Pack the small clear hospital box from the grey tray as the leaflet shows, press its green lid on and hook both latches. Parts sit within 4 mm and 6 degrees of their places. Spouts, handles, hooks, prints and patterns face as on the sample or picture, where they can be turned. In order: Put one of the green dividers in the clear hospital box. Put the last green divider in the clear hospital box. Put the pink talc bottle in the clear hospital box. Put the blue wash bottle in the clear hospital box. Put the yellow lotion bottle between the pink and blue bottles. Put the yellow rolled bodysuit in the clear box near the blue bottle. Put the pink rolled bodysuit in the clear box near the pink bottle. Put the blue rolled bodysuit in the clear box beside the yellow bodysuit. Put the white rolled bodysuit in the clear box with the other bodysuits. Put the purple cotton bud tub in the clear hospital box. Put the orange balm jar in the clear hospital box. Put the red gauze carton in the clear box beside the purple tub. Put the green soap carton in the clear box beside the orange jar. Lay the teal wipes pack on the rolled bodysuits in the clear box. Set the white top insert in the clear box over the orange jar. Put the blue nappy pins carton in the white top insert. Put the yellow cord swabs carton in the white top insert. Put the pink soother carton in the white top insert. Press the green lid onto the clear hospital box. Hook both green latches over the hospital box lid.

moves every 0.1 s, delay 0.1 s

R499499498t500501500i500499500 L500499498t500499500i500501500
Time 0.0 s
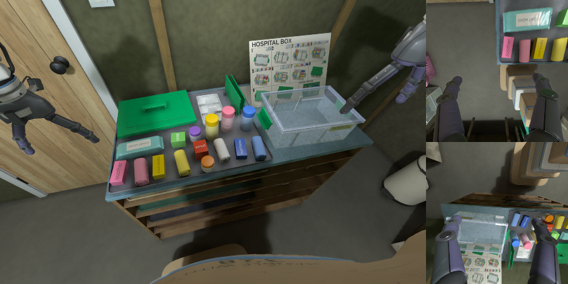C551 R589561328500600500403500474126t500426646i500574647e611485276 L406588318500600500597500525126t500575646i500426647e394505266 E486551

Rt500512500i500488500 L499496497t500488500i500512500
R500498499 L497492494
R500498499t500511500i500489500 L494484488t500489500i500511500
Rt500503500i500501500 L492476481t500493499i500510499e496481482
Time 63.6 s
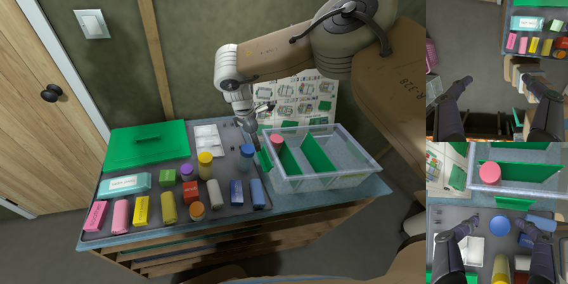C547 R536611360536592516522508403065t500459646i500540647e551520321 L391554285500600500595500531091t500554646i500447647e392484230 E482546

R493500495497496493500
R496500497498497496500
R498500498499498498500
R500499498499499498500
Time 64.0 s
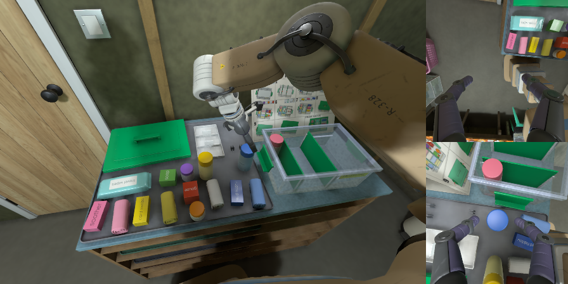C547 R532612359544589514529501404065t500459646i500540647e538524318 L391554285500600500595500531091t500554646i500447647e392484230 E482546

hold
hold
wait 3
R503500499
R504500499
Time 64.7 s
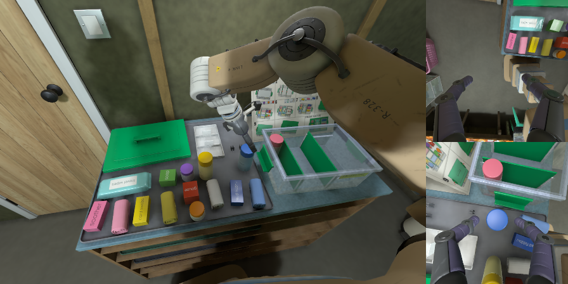C547 R532612359545588514530500404065t500459646i500540647e537525317 L391554285500600500595500531091t500554646i500447647e392484230 E482546

hold
hold
R502500498
R502504498
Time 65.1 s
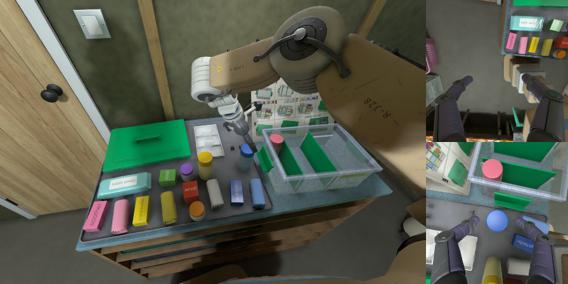C547 R533612359545588514529500404065t500459646i500540647e537525318 L391554285500600500595500531091t500554646i500447647e392484230 E482546

R503509498
R503514499
R502516499
R501514499
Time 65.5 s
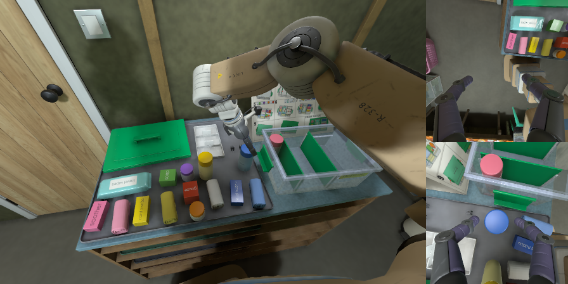C547 R533617359545588514529500404065t500459646i500540647e537528318 L391554285500600500595500531091t500554646i500447647e392484230 E482546

R501509499
R502506498
R502502499
hold
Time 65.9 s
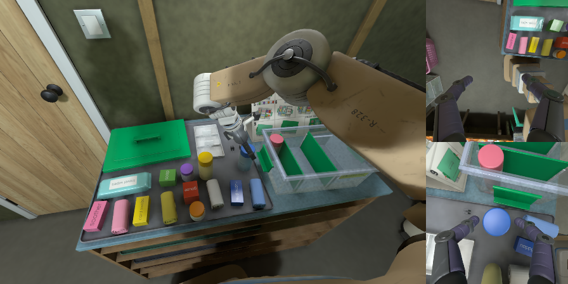C547 R533621359545588514529500404065t500459646i500540647e536532318 L391554285500600500595500531091t500554646i500447647e392484230 E482546

hold
Rt500505500i500495500
hold
Rt500505500i500495500
Rt500505500i500495500
Rt500505500i500495500
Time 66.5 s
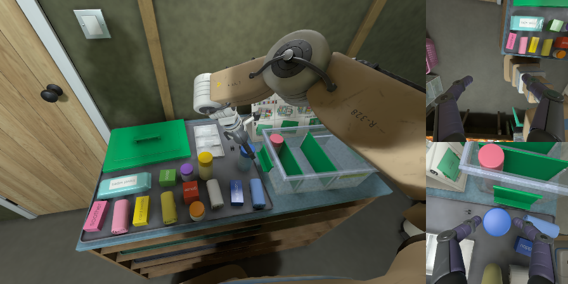C547 R533621359545588514530500404055t500464646i500536647e536532318 L391554285500600500595500531091t500554646i500447647e392484230 E482546

Rt500505500i500495500
Rt500505500i500494500
Rt500499500i500498500
Rt500504499i500493498
Rt500508498i500487497
Rt500513497i500483495
Ri500484496
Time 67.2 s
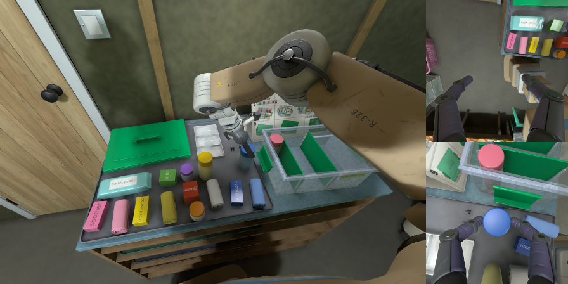C547 R533621359545588514530500404045t500468646i500530646e536532318 L391554285500600500595500531091t500554646i500447647e392484230 E482546

Ri500483496
R501499498
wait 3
R502494499
R502486499
R502473499
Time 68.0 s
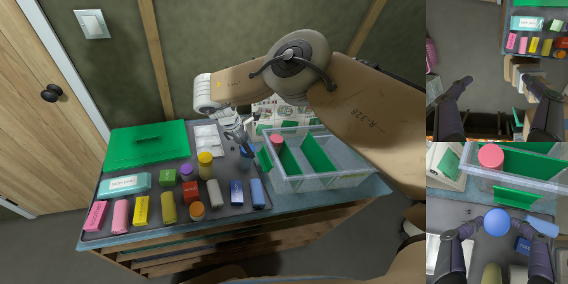C547 R533620359545588514530500404044t500469646i500530646e537530318 L391554285500600500595500531091t500554646i500447647e392484230 E482546

R502461498500500501500e502473496
R502455498e500467492
R503453498501503501500e500465488
R507457496502510504500e507468490
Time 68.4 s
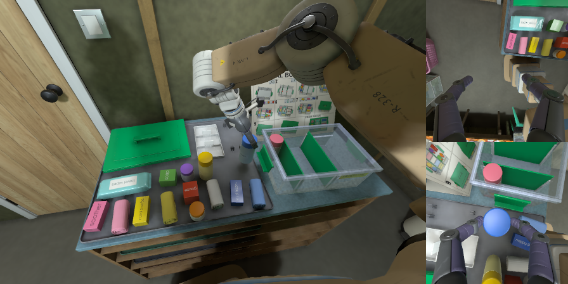C547 R533604358544589514529501404044t500469646i500530646e539515315 L391554285500600500595500531091t500554646i500447647e392484230 E482546

R512461494504518508500e518470494
R517470491505528512500e531476500
R521477489506537515500e540479502
R523483489505543515500e545486502
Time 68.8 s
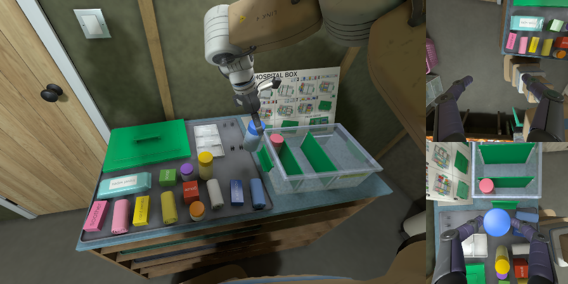C547 R537590356537593509503508400044t500469646i500530646e548505314 L391554285500600500595500531091t500554646i500447647e393484230 E482546

R522489488503544514500e544493502
R522493488501544512500e543498501
R522495488499545511500e544503501
R522497488497545510500e542507500
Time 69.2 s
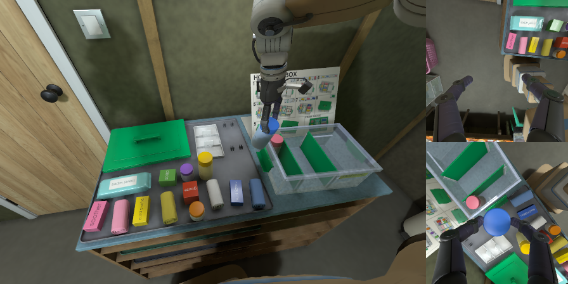C547 R547585351515599495433506426044t500469646i500530646e574501315 L391554285500600500595500531091t500554646i500447647e392484230 E482546

R522498488495545509500e538507497
R522499488493544507500e534508496
R522499488490544506500
R521499488488544505500e529513496
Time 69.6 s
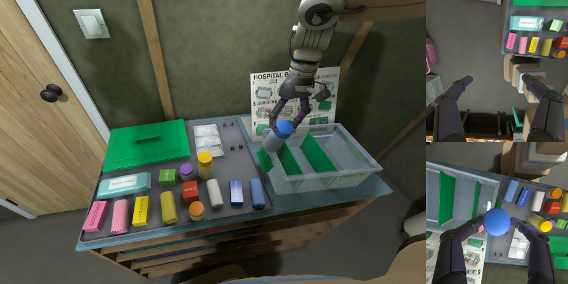C547 R555585346494598483402492485044t500469646i500530646e591505313 L391554285500600500595500531091t500554646i500447647e392484230 E482546

R521500489486543503500e526512494
R520500489485539502500e521512496
R517501489485535501500e517510496
R514502491487528500500e511507497
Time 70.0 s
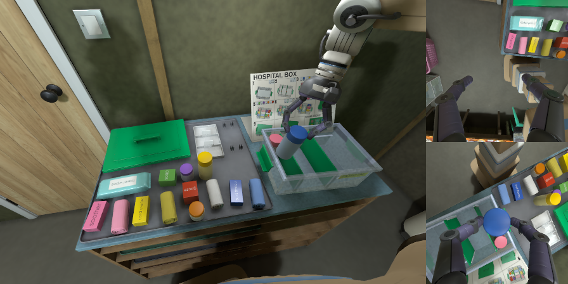C547 R564586341475593472412491547044t500469646i500530646e602510310 L391554285500600500595500531091t500554646i500447647e392484230 E482546

R510502493490520500500e506506499
R506503495493513500500
R503504497496507500500
R501502498
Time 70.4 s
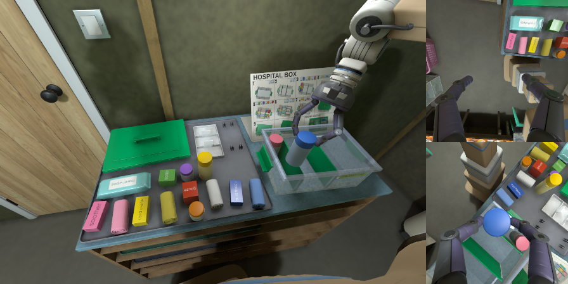C547 R568588339466588467429499570044t500469646i500530646e605512309 L391554285500600500595500531091t500554646i500447647e392484230 E482546

R500501498
hold
hold
hold
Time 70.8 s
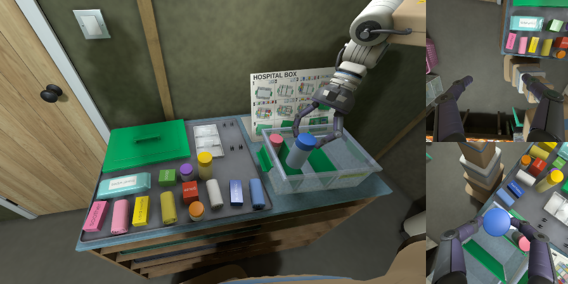C547 R568589339466588467430499571044t500469646i500530646e606513309 L391554285500600500595500531091t500554646i500447647e392484230 E482546

hold
R499498498
R497498498
hold
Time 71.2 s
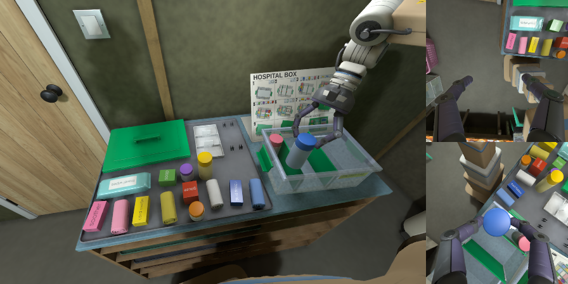C547 R568589339466588467429499571044t500469646i500530646e606513309 L391554285500600500595500531091t500554646i500447647e392484230 E482546

hold
hold
R499497498500501500500
hold
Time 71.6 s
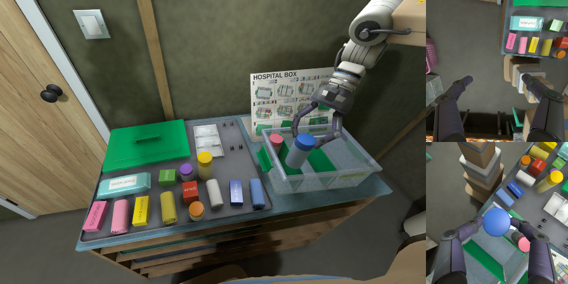C547 R567589339466588467430500571044t500469646i500530646e606513309 L391554285500600500595500531091t500554646i500447647e392484230 E482546

hold
hold
hold
R498502498500500499500
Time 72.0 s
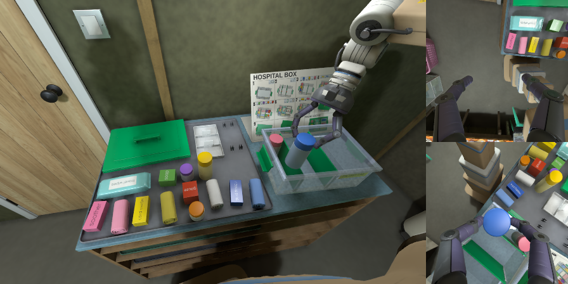C547 R567588339466588467430500572044t500469646i500530646e606513309 L391554285500600500595500531091t500554646i500447647e392484230 E482546

R497508497
R498517498500500499500
R499525499
R500534498
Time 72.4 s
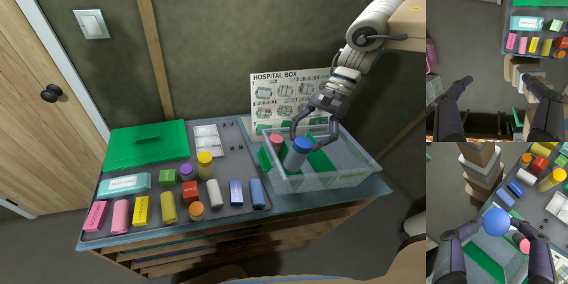C547 R567593339467588467430501571044t500469646i500530646e606515310 L391554285500600500595500531091t500554646i500447647e392484230 E482546

R500539498500500500500
R500538499
R500532499e498523507
R500524499e499521505
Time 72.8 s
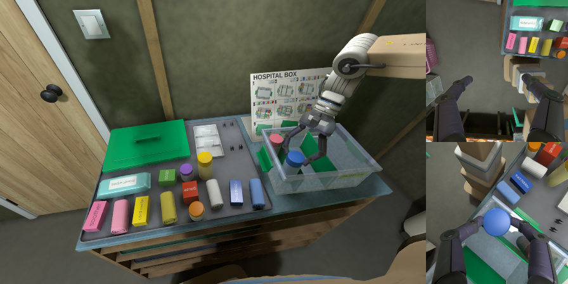C547 R566610339467588466430502571044t500469646i500530646e606524313 L391554285500600500595500531091t500554646i500447647e392484230 E482546

R500519498
R500512499
R500507499
R499504499
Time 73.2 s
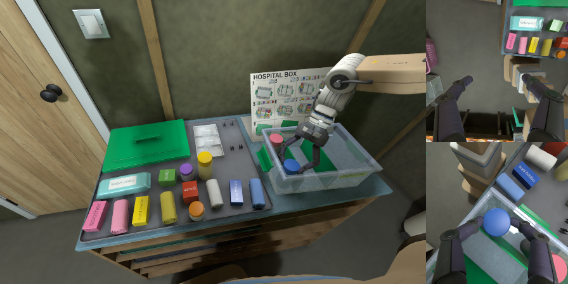C547 R567619339467588466430501571044t500469646i500530646e606532315 L391554285500600500595500531091t500554646i500447647e392484230 E482546

R499501498e499506502
R500499498e499507501
Re498504501
hold
